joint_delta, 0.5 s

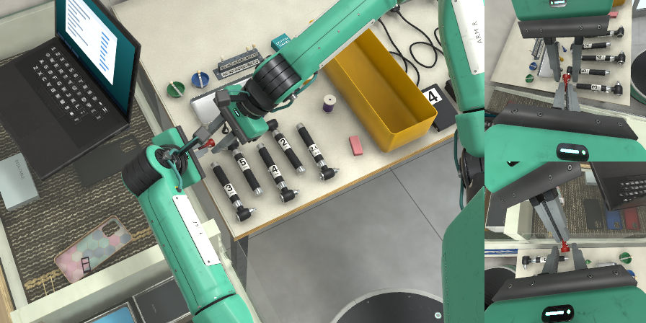R joints -32 126 24 118 -89 30 12, 608 -309 160, 57 25 -78, 63 -74 22, 27. L joints 90 -12 -81 43 -58 72 -102, 632 -285 165, -27 -67 -69, -54 70 -46, 4. Torso joints 573. Camera 483 265 1137, 5 -48 -88, -99 -12 1

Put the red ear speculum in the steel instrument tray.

R499498502499508500488473 L500500500500500500500496
